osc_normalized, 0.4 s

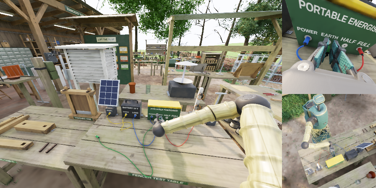R 774 -293 73, 85 -37 -37, -39 -92 0, 13. Head -10 26. Camera 141 -16 655, 89 -15 -44, -17 -99 0

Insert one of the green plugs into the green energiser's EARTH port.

[0.055, -0.020, 0.003, 0.000, 0.000, 0.000, 1.00, 0.000, 0.000]
